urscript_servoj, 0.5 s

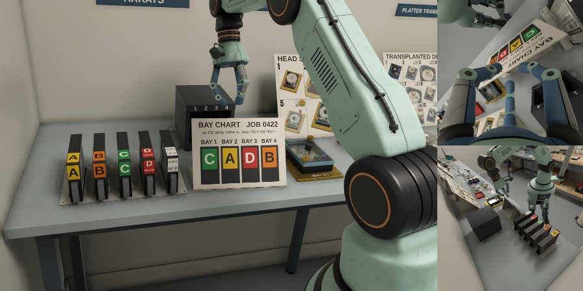R joints 51 40 61 6 97 -12, 333 -402 221, -25 30 -92, 72 -58 -38, 34, tips 0 -25 147, 22 13 147, -22 13 146. Torso joints 280. Camera 111 519 560, 24 -86 -45, -95 -30 7
servoj([0.8824, 0.7048, 1.0607, 0.0967, 1.6941, -0.2178])
rq_move(193)
set_thumb([0.000, -0.025, 0.147])
set_index([0.022, 0.013, 0.147])
set_middle([-0.022, 0.013, 0.146])
set_torso([0.280])

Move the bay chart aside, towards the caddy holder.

servoj([0.9325, 0.7826, 0.9820, 0.1518, 1.7194, 0.0718])
set_index([0.022, 0.013, 0.146])
